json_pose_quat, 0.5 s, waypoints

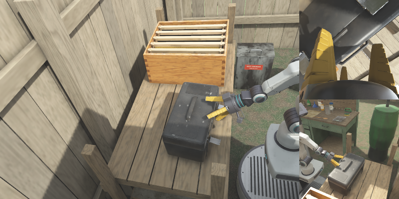R 474 62 173, 87 13 -47, 11 89 44, 101. Camera 397 867 1104, 30 -65 -70, -95 -26 -17
{"arm": {"position": [0.474, 0.062, 0.173], "rotation": [0.485, 0.159, 0.843, 0.168], "gripper": 0.101}}

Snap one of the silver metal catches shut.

{"arm": {"position": [0.411, 0.066, 0.163], "rotation": [0.426, 0.146, 0.879, 0.158], "gripper": 0.047}}
